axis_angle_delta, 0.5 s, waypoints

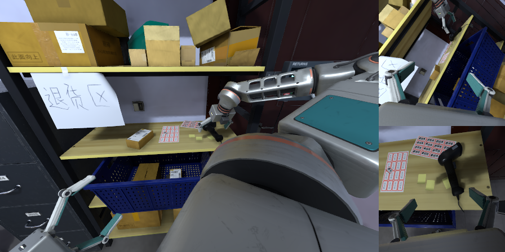R 282 -692 101, 36 -38 -85, -73 -69 0, 144. L 424 -175 76, 14 -99 -1, -34 -4 -94, 144. Camera 93 -80 433, 43 -78 -45, -88 -48 0

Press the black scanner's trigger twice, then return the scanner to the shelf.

right position: 0.0 0.1 0.0; rotation: -0.56 0.02 0.83 0.1
left position: 0.0 0.0 0.0; rotation: -0.91 -0.39 0.12 0.1
